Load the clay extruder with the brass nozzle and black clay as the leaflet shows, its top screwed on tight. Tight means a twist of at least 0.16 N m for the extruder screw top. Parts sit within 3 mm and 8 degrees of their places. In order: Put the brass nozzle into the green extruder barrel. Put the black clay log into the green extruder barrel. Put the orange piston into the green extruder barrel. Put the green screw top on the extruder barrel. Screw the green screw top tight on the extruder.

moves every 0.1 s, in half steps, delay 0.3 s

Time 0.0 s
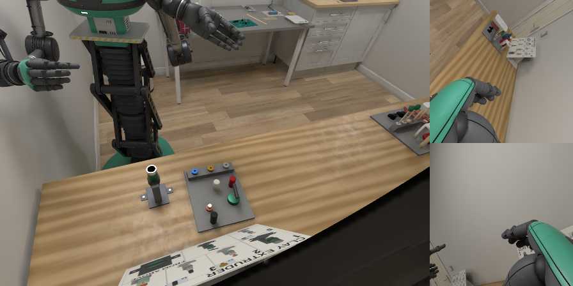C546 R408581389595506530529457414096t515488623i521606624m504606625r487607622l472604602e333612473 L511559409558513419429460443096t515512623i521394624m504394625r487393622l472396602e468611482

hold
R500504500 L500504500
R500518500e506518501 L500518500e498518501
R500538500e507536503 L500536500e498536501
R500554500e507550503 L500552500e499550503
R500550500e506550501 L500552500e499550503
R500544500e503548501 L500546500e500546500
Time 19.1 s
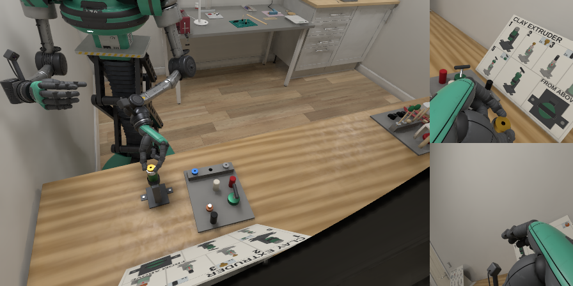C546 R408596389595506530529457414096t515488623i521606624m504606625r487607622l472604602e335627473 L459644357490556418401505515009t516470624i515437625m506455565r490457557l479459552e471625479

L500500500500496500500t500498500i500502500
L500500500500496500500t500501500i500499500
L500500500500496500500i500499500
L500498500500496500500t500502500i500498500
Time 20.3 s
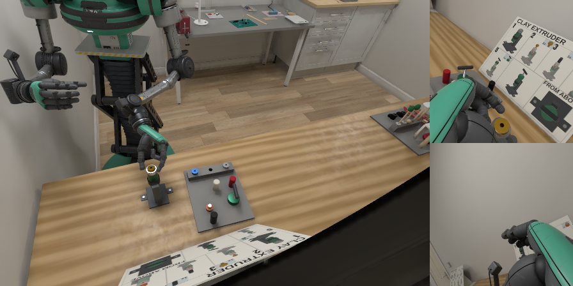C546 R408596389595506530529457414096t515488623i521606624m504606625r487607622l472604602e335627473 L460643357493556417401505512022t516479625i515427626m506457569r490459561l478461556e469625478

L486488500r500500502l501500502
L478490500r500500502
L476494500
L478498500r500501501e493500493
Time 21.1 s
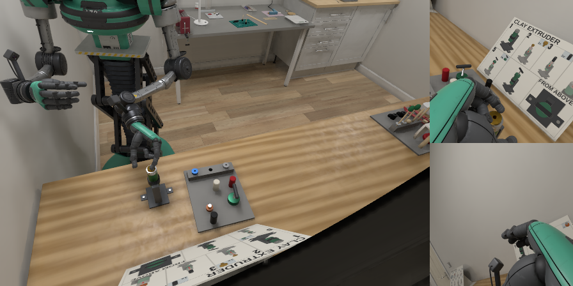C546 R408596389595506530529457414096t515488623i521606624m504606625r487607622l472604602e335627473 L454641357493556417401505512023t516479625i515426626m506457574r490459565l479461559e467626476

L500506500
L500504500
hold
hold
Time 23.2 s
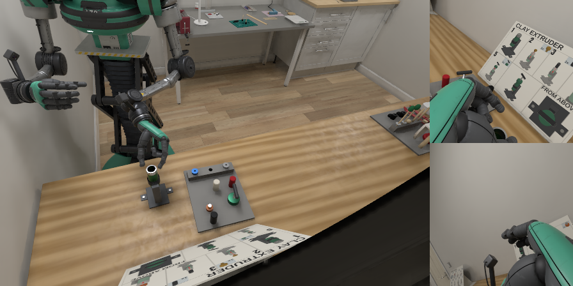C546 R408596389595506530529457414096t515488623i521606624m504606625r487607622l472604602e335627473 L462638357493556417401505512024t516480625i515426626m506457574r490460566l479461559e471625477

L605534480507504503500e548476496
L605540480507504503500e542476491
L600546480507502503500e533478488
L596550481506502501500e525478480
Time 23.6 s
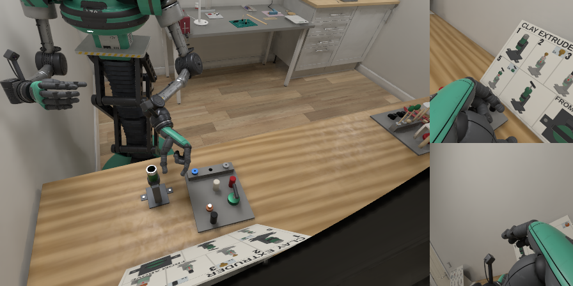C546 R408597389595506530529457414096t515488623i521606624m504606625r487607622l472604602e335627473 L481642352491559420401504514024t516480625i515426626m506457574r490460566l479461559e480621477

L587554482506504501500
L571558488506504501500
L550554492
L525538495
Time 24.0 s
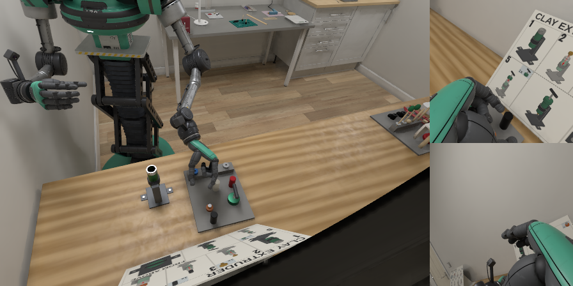C546 R408596389595506530529457414096t515488623i521606624m504606625r487607622l472604602e335627473 L504653348488562423401501517024t516480625i515426626m506457574r490460566l479461559e488615473

L508522497502500499500
L500510500
L498504501
hold
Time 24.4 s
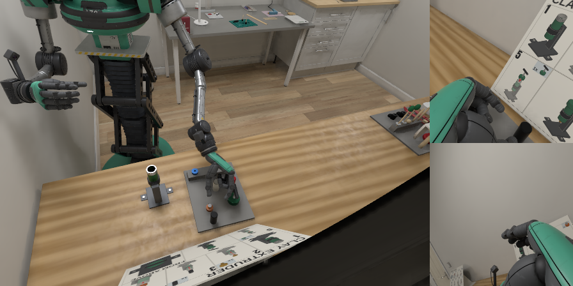C546 R408597389595506530529457414096t515488623i521606624m504606625r487607622l472604602e335627473 L513662346486564424402500518024t516480625i515425626m506457574r490460566l479461559e487614469

hold
L499498498t500498500i500503500
L497498492t500495499i500505499
L496500483t499498500i499502500
L495502472
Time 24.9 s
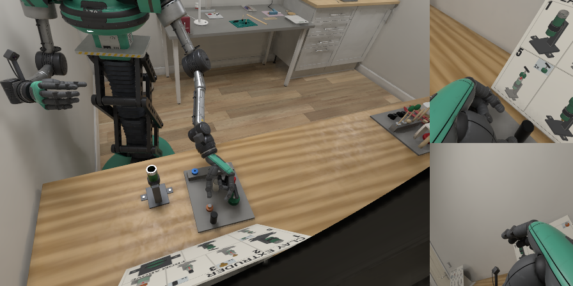C546 R408597389595506530529457414096t515488623i521606624m504606625r487607622l472604602e335627473 L513663346486564425402500518024t516480625i515425626m506457574r490460566l479461559e487614469

L494506466i500499500
L494510463
L495516465
L494520470
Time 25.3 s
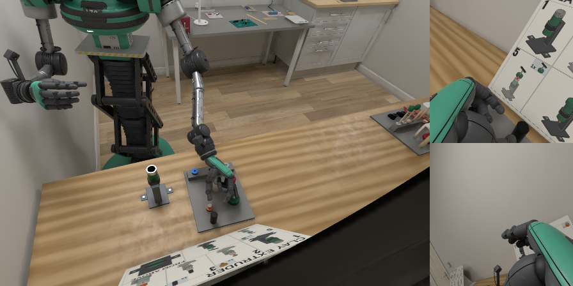C546 R408596389595506530529457414096t515488623i521606624m504606625r487607622l472604602e335627473 L513663343486564425402500518020t515478624i515428626m506457574r490460566l479461559e485614465

L495526479
L497526488
L498520494
L499512498
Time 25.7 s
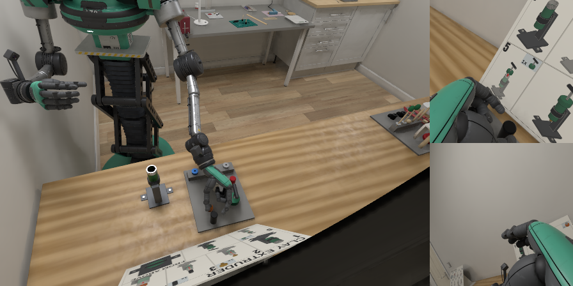C546 R408597389595506530529457414096t515488623i521606624m504606625r487607622l472604602e335627473 L512667335486564425402500518021t515478625i515428625m506457574r490460566l479461559e478611453

hold
L501502502501500502500
hold
L500498500t500494500i499504500
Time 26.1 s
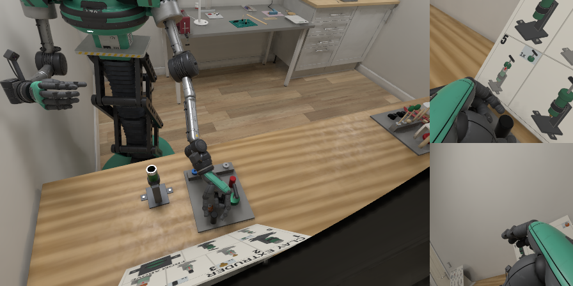C546 R408597389595506530529457414096t515488623i521606624m504606625r487607622l472604602e335627473 L511671333486564425402500518021t515478625i515428625m506457574r490460566l479461559e476609450

hold
Lt500494500i500504500
Lt500495500i500505500
Lt500495500i500505500
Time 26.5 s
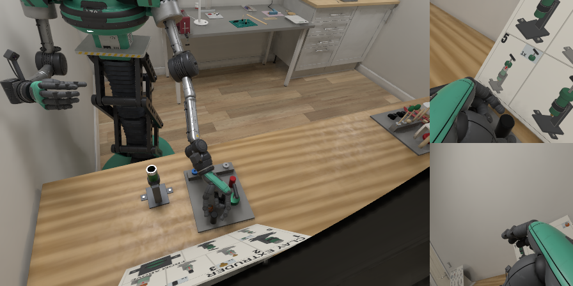C546 R408597389595506530529457414096t515488623i521606624m504606625r487607622l472604602e335627473 L511671333486564425402499518019t515477625i515429625m506457574r490460566l479461559e476609450

Lt500496500i500505500
Lt500499500i500501500
Lt501494498i501506498r500500499l500500499
Lt501488496i502511496m500500497r500500497l500500497
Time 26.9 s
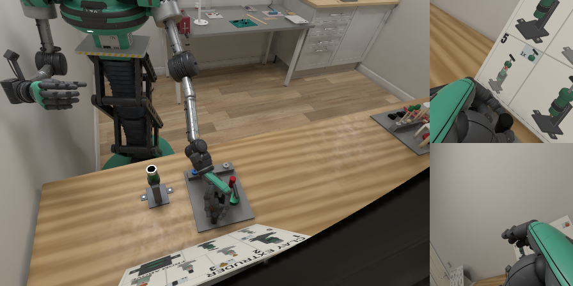C546 R408597389595506530529457414096t515488623i521606624m504606625r487607622l472604602e335627473 L511671333486564425402499518010t515470625i515434625m506457574r490460566l479461559e476609450

Lt501485495i502514496
Lm500500497r500500497l501500497
Lm500500497r500500497l501499498
Lt501487496m500500497r500500497l501499498
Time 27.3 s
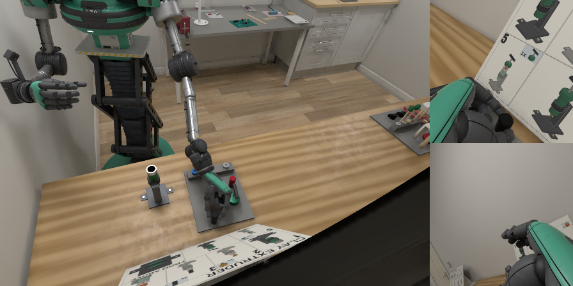C546 R408597389595506530529457414096t515488623i521606624m504606625r487607622l472604602e335627473 L511671333486564425402499518008t515469624i515435625m506457573r490460565l479461558e476609450

L500496500m500500497r500500497l500500498
L500488500
L500478500m500500497r500499497l500500498
L500472500
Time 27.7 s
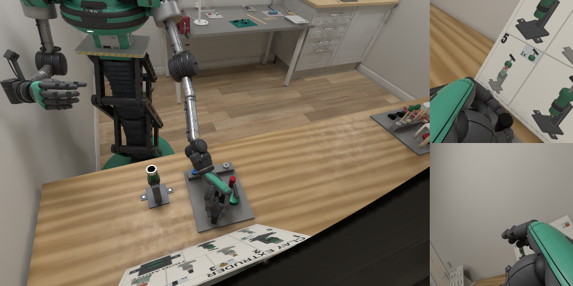C546 R408597389595506530529457414096t515488623i521606624m504606625r487607622l472604602e335627473 L511671333486564425402499518007t515468624i515435625m506456569r490460561l479460555e476609450

L500470500m500500497l500499498
L500476500
L500484500m500499498r499499499l500499499
L500490500e511498505
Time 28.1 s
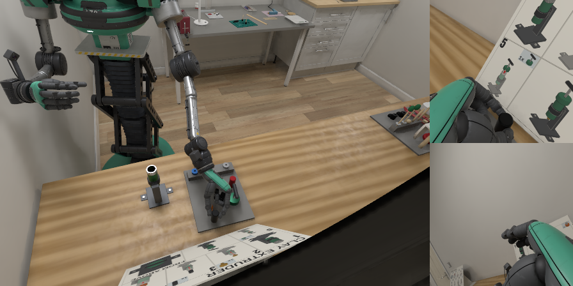C546 R408597389595506530529457414096t515488623i521606624m504606625r487607622l472604602e335627473 L511668333486565425402500518007t515468624i515435625m507456566r491459558l479460553e477610452

hold
Lr500498499
hold
hold
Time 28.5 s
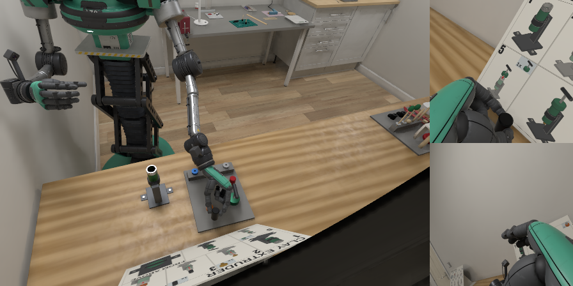C546 R408597389595506530529457414096t515488623i521606624m504606625r487607622l472604602e335627473 L511664333486565425402499518007t515468624i515435625m507455563r490458557l478459551e479610454

L499494503
L496488505
L486472515
L469458526
L450448541
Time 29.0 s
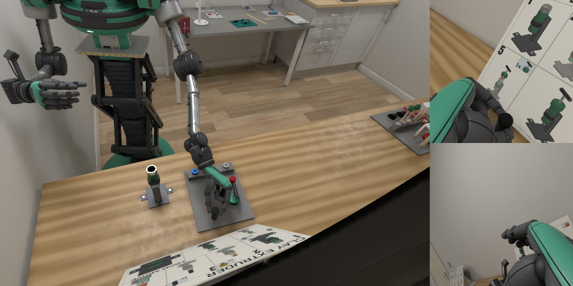C546 R408597389595506530529457414096t515488623i521606624m504606625r487607622l472604602e335627473 L511663334486564425402500518007t515468624i515435625m507455563r490457556l478459551e480610455

L438446552
L430446557e515518562
L427450559e511516555
L425454561e504514553
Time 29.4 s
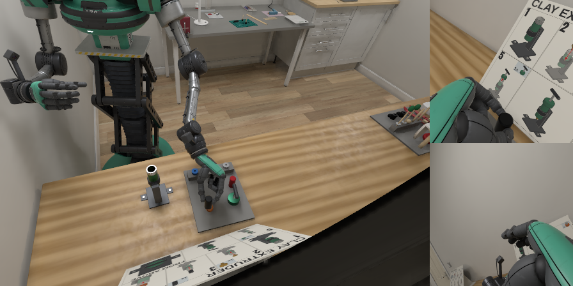C546 R408597389595506530529457414096t515488623i521606624m504606625r487607622l472604602e335627473 L504654340486565425402500518007t515468624i515435625m507455563r490457556l478459551e483614463

L423456562500500500500e498514547
L422456563e495514542
L422460563e491514537
L422462563e488514535
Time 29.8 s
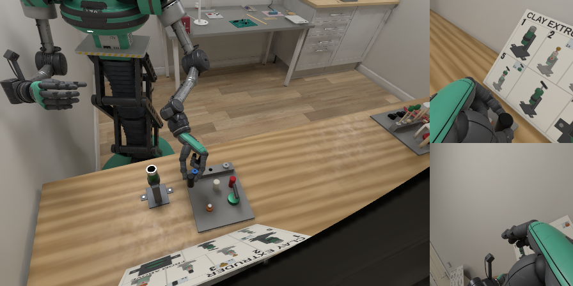C546 R408596389595506530529457414096t515488623i521606624m504606625r487607622l472604602e335627473 L487643354486564425402500518007t515468624i515435625m507455563r490457556l478459551e485618478

L422464560e484512530
L432472553e484512526
L445480544e485510520
L464492529e489506512
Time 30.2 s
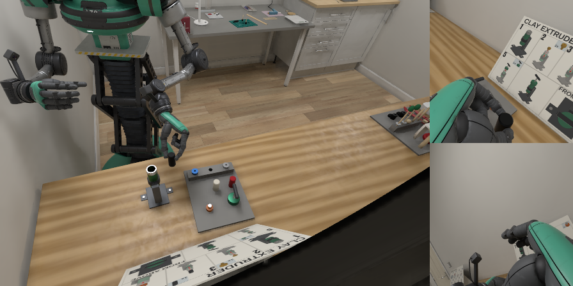C546 R408596389595506530529457414096t515488623i521606624m504606625r487607622l472604602e335627473 L473635366486564425402500518007t515468624i515435625m507455563r490457556l478459551e484620484

L480498513
L493502504
hold
hold
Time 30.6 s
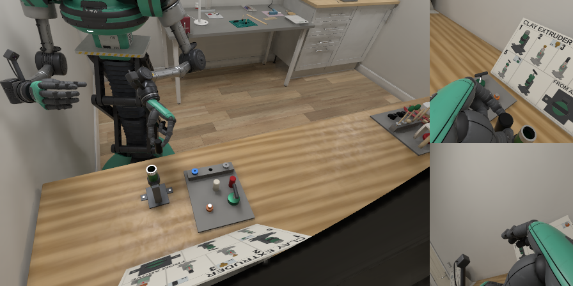C546 R408596389595506530529457414096t515488623i521606624m504606625r487607622l472604602e335627473 L463632374486564425402500518007t515468624i515435625m507455563r490457556l478459551e481622488

hold
L498500497
L497500492
L497498485
L496498476
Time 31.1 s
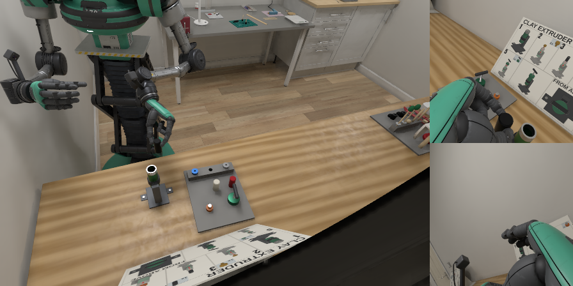C546 R408597389595506530529457414096t515488623i521606624m504606625r487607622l472604602e335627473 L462632374486565425402500518007t515468624i515435625m507455563r490457556l478459551e481622489

L495498472
L494500470
L494500470
L494500470
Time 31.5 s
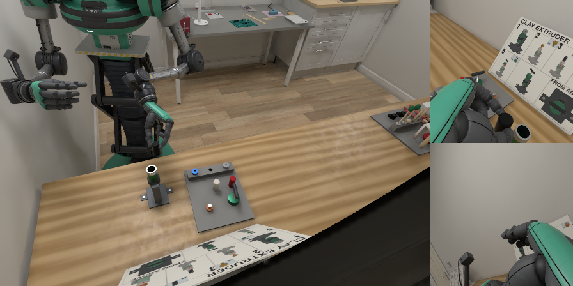C546 R408597389595506530529457414096t515488623i521606624m504606625r487607622l472604602e335627473 L461632370486565425402500518007t515468624i515435625m507455563r490457556l478459551e479623485

L494500470
L494500470e493498471
L494504473e495496475
L495506475
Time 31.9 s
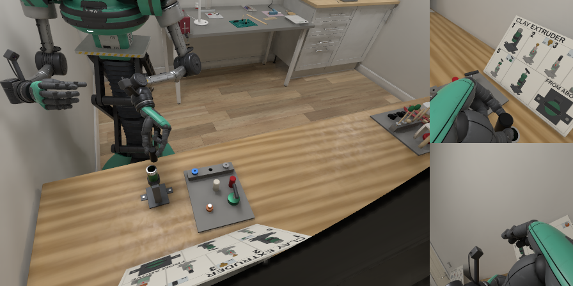C546 R408597389595506530529457414096t515488623i521606624m504606625r487607622l472604602e335627473 L461633364486565425402500518007t515468624i515435625m507455563r490457556l478459551e476623480

L496506483
L498506494
L500506500
L501508502
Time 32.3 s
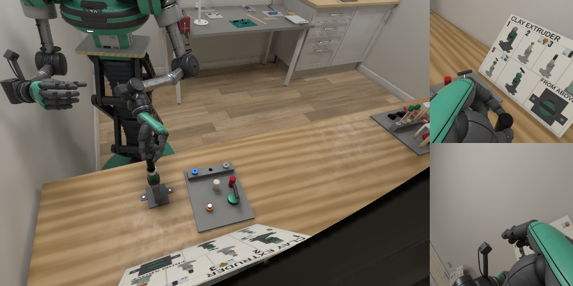C546 R408596389595506530529457414096t515488623i521606624m504606625r487607622l472604602e335627473 L459634358486565425402500518007t515468624i515435625m507455563r490457556l478459551e475623475

L501510502
L500510500
L498512501
L498514501
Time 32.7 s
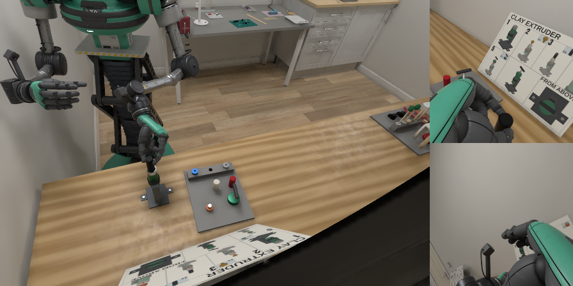C546 R408597389595506530529457414096t515488623i521606624m504606625r487607622l472604602e335627473 L459635358486565425402500518007t515468624i515435625m507455563r490457556l478459551e474623475

L500518500
L500520500
L500518500
L500516500
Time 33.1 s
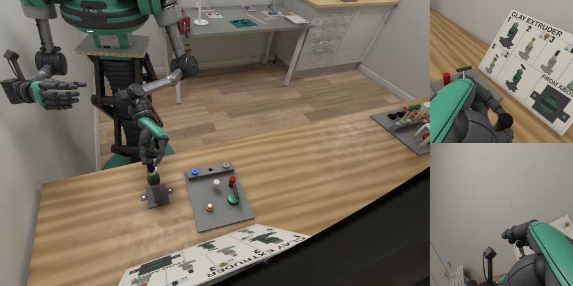C546 R408597389595506530529457414096t515488623i521606624m504606625r487607622l472604602e335627473 L459638358486565425402500518007t515468624i515435625m507455563r490457556l478459551e474623475

L500512500
L501508502
hold
L500500500
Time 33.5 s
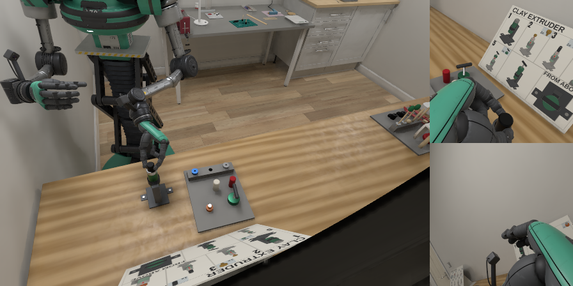C546 R408597389595506530529457414096t515488623i521606624m504606625r487607622l472604602e335627473 L459642358486565425402500518007t515468624i515435625m507455563r490457556l478459551e473623476

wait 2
L500498500499498498500t501491497i502511497
L500498500499496498500t500497499i500504499
L498498501500496500500t500501500i500499500
L498498501500496500500t500501500i500498500
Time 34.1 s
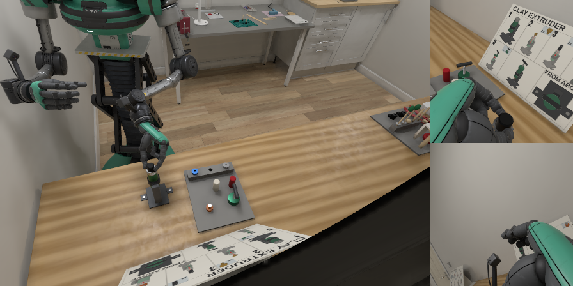C546 R408597389595506530529457414096t515488623i521606624m504606625r487607622l472604602e335627473 L459643358486565425402500518007t515468624i515435625m507455563r490457556l478459551e473624476

L500496500500496500500t500501500i500498500
L500496500t500502500i500498500
Lt500507500i500495500m500500502r500501501l500501501
Lt500508500i500495500m500501506r500501502l501502503
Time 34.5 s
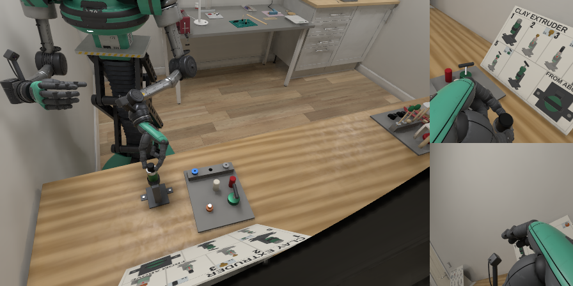C546 R408597389595506530529457414096t515488623i521606624m504606625r487607622l472604602e335627473 L459643358489564424401500515010t515470624i515434625m507455563r490457556l478459551e472624476

Lm500500506r500502506l500502505
Lm500500506r500501504
L500498500t500497500i500503500m500500506r500501507l500500506
L500492500t501496500r500501505l501500504
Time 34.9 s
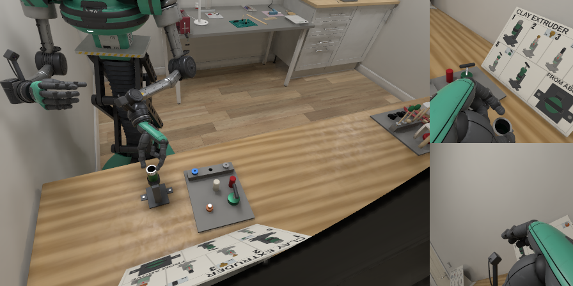C546 R408597389595506530529457414096t515488623i521606624m504606625r487607622l472604602e335627473 L459642358489564424401500514018t515476624i515429625m507456565r490458557l478460552e471624475

L504486499502502499500t501492499i501507499m500500501r500500502l501500501
L525478495508506497500t501500500i500501500m500500501r500500501l500500501e529488493
L553476488514512495500t500496499i500505499m499500500l500500499
L581492481520520491500t500503501i500498501m500500501l500500501
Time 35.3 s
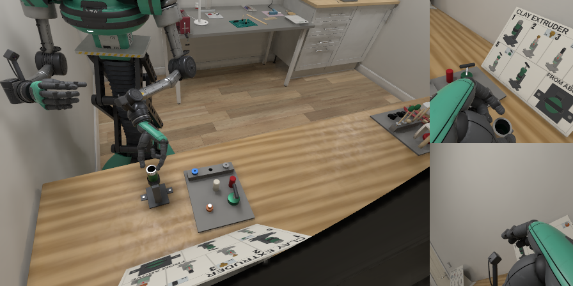C546 R408597389595506530529457414096t515488623i521606624m504606625r487607622l472604602e335627473 L459642358489565424401500514017t515476624i515430625m507456573r490460565l478461559e471624475

L600514476527526489500t500497500i500503500l501500500
L609532475530530487500t500502501i500498501m500500501l500500501e570456486
L607542476532530486500e564452481
L602550476532530486500
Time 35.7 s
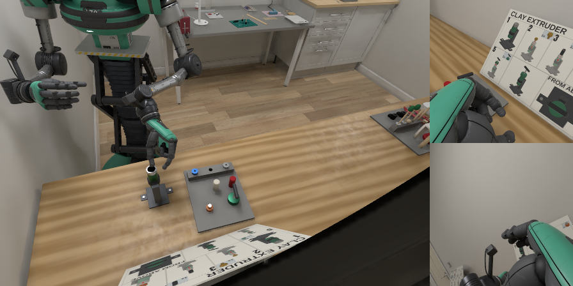C546 R408596389595506530529457414096t515488623i521606624m504606625r487607622l472604602e335627473 L469639356486571431403502523012t515472624i515433625m506456574r490460565l479461559e479620474

L598556477532530486500
L592564479530530487500
L585568479528528488500
L566566484524522489500
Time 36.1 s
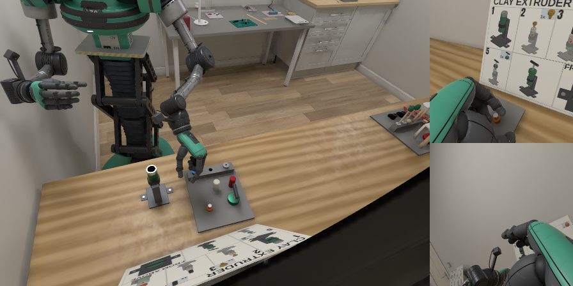C546 R408596389595506530529457414096t515488623i521606624m504606625r487607622l472604602e335627473 L490648351481586453410504544015t515474625i516432626m506456574r490460566l478461560e491611469

L547560490518516490500
L524544496510510493500
L508524497
L500510500
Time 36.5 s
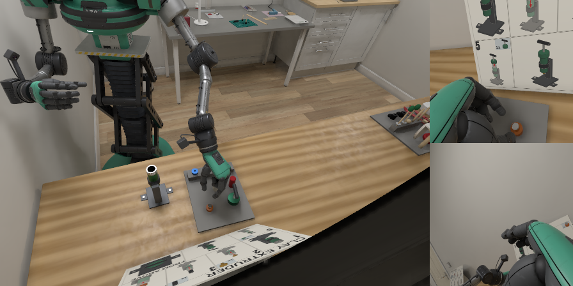C546 R408597389595506530529457414096t515488623i521606624m504606625r487607622l472604602e335627473 L508661348481595475421501561015t515474625i516432626m506456574r490460566l478461560e493605460

hold
L500502500502500499500
L500500500
hold
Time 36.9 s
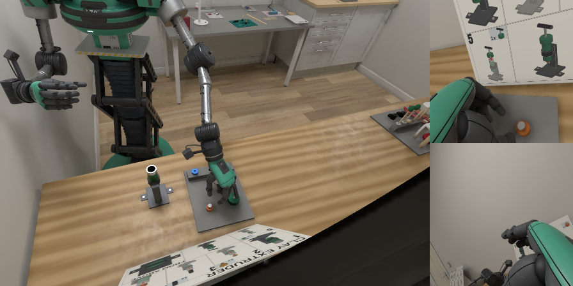C546 R408597389595506530529457414096t515488623i521606624m504606625r487607622l472604602e335627473 L511668347483596480423500564015t515474625i516432626m506456574r490460566l478461560e491604456

Lt500498499i500503499
L496500498t500498500
L494502495
L487508487
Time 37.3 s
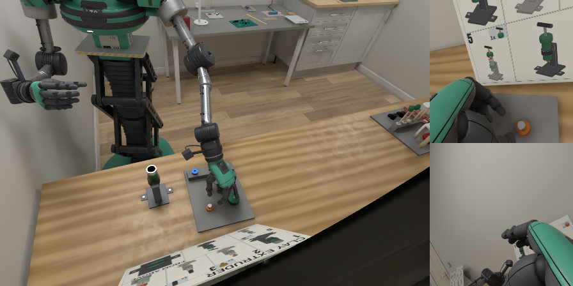C546 R408597389595506530529457414096t515488623i521606624m504606625r487607622l472604602e335627473 L511668347483597480423500564015t515474625i516432626m506456574r490460566l478461560e490604456

L483518482500502500500
L484528484
L492534491
L496526498499500498500
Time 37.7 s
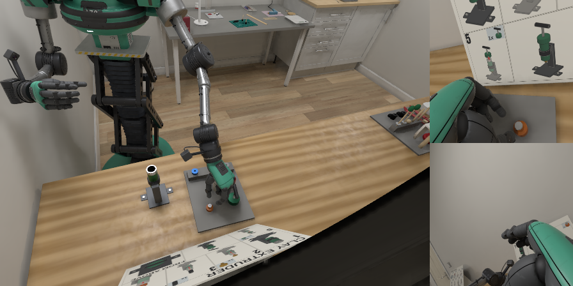C546 R408596389595506530529457414096t515488623i521606624m504606625r487607622l472604602e335627473 L509669345483597480424500564012t515472625i516434625m506456574r490460566l478461560e488603453

L500514500
hold
hold
hold
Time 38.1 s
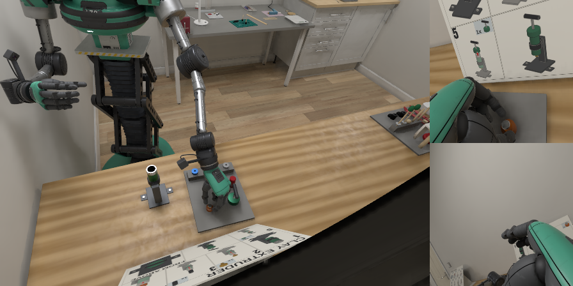C546 R408597389595506530529457414096t515488623i521606624m504606625r487607622l472604602e335627473 L507675344483597481424500565012t515472625i516434625m506456574r490460566l478461560e484604450

Lt500495500i500503501
hold
Lt500495500i500504500
Lt499495500i500507500
Lt499495500i500507500
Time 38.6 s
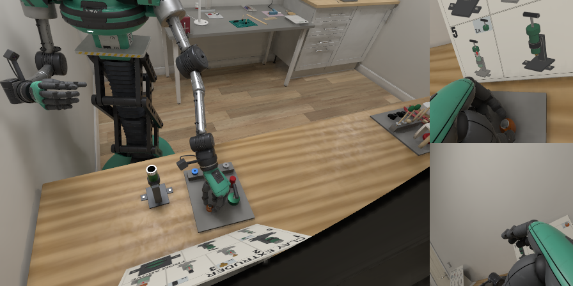C546 R408597389595506530529457414096t515488623i521606624m504606625r487607622l472604602e335627473 L507675343484597480424500565007t516469625i516436626m506456574r490460566l478461560e484604450

Li500504500
Lt501495498i501505498m500500499l501500499
Lt501491496i501509496m500500497r500500498l501500498
Lt501488495i502512495r500500497l501500497
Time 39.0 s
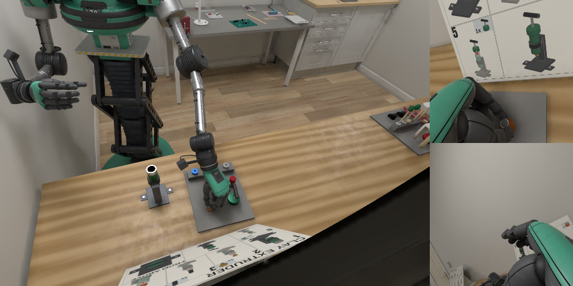C546 R408596389595506530529457414096t515488623i521606624m504606625r487607622l472604602e335627473 L507675343484597480424500565003t515466625i515440627m506456574r490460566l478461560e484604450

Lt501488496m500500497
Lm500500497r500500497l501500497
Lm500500497r500500497
Lm500500497l500500498
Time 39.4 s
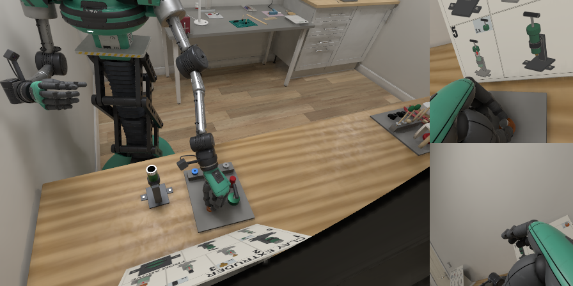C546 R408597389595506530529457414096t515488623i521606624m504606625r487607622l472604602e335627473 L507675344484597480424500565001t515465624i516441625m506456572r490460563l479461557e484604450

L500496500m500500497r500500497l500500498
L500488500
L500478500m500500497r500499497l500499498
L498472501
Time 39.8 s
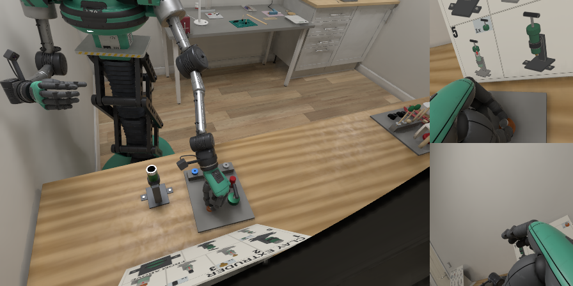C546 R408597389595506530529457414096t515488623i521606624m504606625r487607622l472604602e335627473 L507675344484597480424500565001t515465624i516441625m506456568r491460560l479461555e484604450

L498470501m500500497l500499498
L500476500r499499499l500499499
L500484500
L500492500
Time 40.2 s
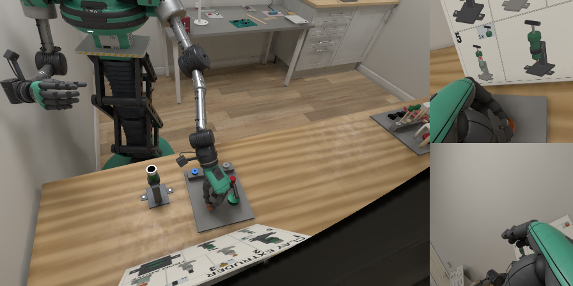C546 R408597389595506530529457414096t515488623i521606624m504606625r487607622l472604602e335627473 L507671344484597480424500565001t515465624i516441625m506456565r491459557l479460552e486604451

Lt502488496m500499499r500499499l500499499
hold
hold
L500494500
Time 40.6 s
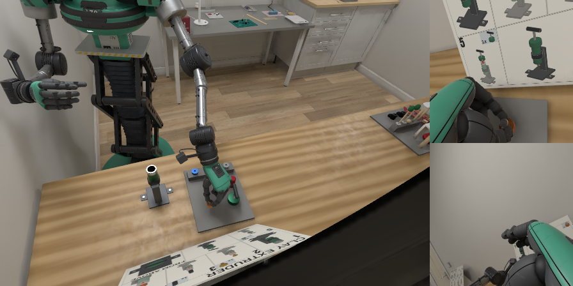C546 R408597389595506530529457414096t515488623i521606624m504606625r487607622l472604602e335627473 L507668344484597480424500565001t515465624i516441625m507456564r490458557l478459552e487603452

L497486502500502500500
L486470507498504501500
L473456514498506501500e528500527
L456444520501510502500e531498532
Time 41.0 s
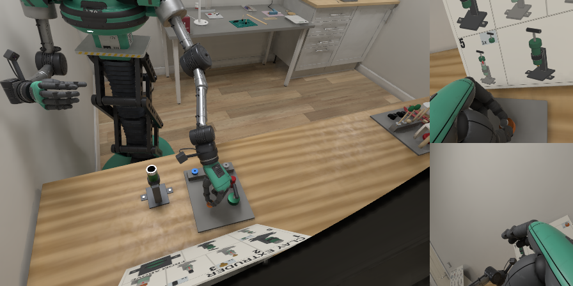C546 R408597389595506530529457414096t515488623i521606624m504606625r487607622l472604602e335627473 L507667343484597480424500565002t515465624i516441625m507455563r490458556l478458551e487603452

L440440526501512502500e531498535
L430440528501514502500
L426442531501514502500
L425444532501514502500
